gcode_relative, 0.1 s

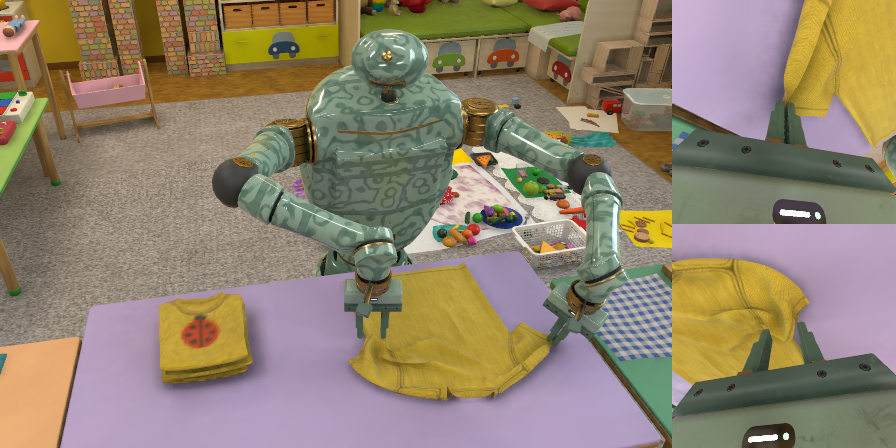R 552 -151 817, -1 1 -100, -25 -97 0, 36. L 614 236 767, -22 -15 -97, -80 -53 26, 3. Base. Camera 1423 -425 1683, -81 19 -55, 23 97 -1

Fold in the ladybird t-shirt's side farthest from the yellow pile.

T1 G91 G1 X0.6 Y-4.2 Z-1.5 A0.0 B0.0 C3.3 S36.1
T2 G91 G1 X0.0 Y0.0 Z0.0 A0.0 B0.0 C0.0 S0.0
